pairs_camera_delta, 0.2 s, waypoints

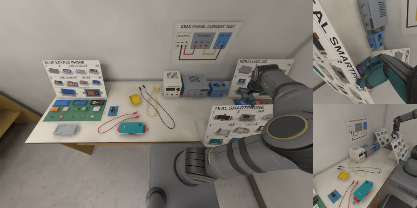R 495 -2 574, 48 81 34, 5 -41 91, 26, tips 13 20 105, 18 59 105, 3 58 105. Base. Camera 736, 0 -57 -82

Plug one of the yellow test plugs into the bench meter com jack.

position x=-5 y=-25 z=-11 grip=+1 thumb thumb_x=+0 thumb_y=+0 thumb_z=+0 index index_x=+0 index_y=+0 index_z=+0 middle middle_x=+0 middle_y=+0 middle_z=+0 | base forward=+0 left=+0 turn_left=+0.0
